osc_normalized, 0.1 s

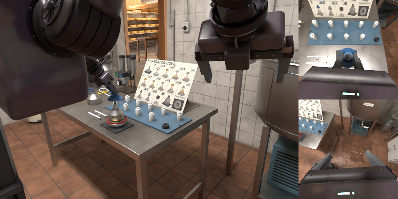R 271 -420 1155, 66 15 -73, 30 -95 8, 110. L 450 250 949, 56 -6 -82, -10 -99 0, 30. Base. Camera -118 -564 1250, 66 67 -34, 70 -71 -4

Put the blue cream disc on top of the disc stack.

[0.003, -0.001, -0.001, 0.000, 0.000, 0.000, -1.00, -0.002, 0.002, 0.001, 0.000, 0.000, 0.000, 0.51, 0.000, 0.000, 0.000]
